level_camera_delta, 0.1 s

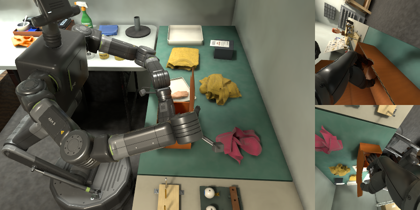R 99 590 599, 38 14 92, -43 90 4, 30, tips 15 15 124, 16 78 125, 6 43 74, -10 41 66, -21 39 60. L 38 793 717, 43 90 -10, 24 0 97, 36, tips 15 -12 125, 15 -81 125, 6 -44 73, -10 -40 63, -21 -38 57. Base. Camera 1609, -2 67 74, 100 3 0

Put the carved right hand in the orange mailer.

R500500500500500500501t500499500i500500500m500500499r500500500l500500500 L495460506500500500501t500501500i500500500m500500500r500500501l500500500 B500500500
